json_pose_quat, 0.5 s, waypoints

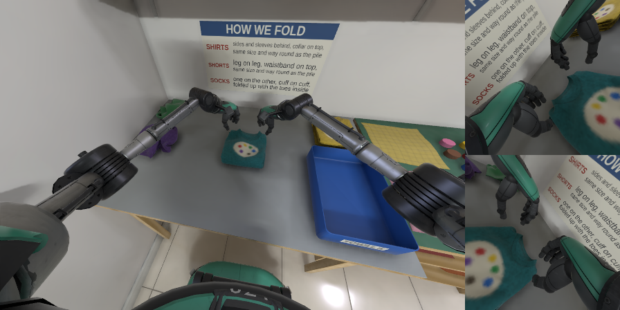R 670 -37 83, 12 6 -99, 85 50 13, 38, tips 15 20 124, 21 73 125, 4 73 125, -12 74 122, -28 76 109. L 680 108 81, 10 -7 -99, -85 51 -12, 38, tips 15 -21 125, 21 -73 125, 4 -73 125, -12 -74 122, -27 -76 109. Base. Head 9 43. Camera 131 13 521, 64 11 -76, 15 -99 -2
{"right": {"position": [0.670, -0.037, 0.083], "rotation": [0.035, 0.496, 0.866, 0.056], "gripper": 0.038, "thumb": [0.015, 0.020, 0.124], "index": [0.021, 0.073, 0.125], "middle": [0.004, 0.073, 0.125], "ring": [-0.012, 0.074, 0.122], "little": [-0.028, 0.076, 0.109]}, "left": {"position": [0.680, 0.108, 0.081], "rotation": [0.027, -0.494, 0.867, -0.054], "gripper": 0.038, "thumb": [0.015, -0.021, 0.125], "index": [0.021, -0.073, 0.125], "middle": [0.004, -0.073, 0.125], "ring": [-0.012, -0.074, 0.122], "little": [-0.027, -0.076, 0.109]}, "base": [0.000, 0.000, 0.000], "head": [0.151, 0.751]}

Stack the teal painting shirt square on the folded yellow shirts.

{"right": {"position": [0.669, -0.038, 0.089], "rotation": [0.032, 0.497, 0.866, 0.053], "gripper": 0.039, "thumb": [0.015, 0.019, 0.124], "ring": [-0.013, 0.074, 0.121]}, "left": {"position": [0.680, 0.108, 0.087], "rotation": [0.026, -0.497, 0.866, -0.051], "thumb": [0.015, -0.020, 0.125]}, "head": [0.149, 0.750]}
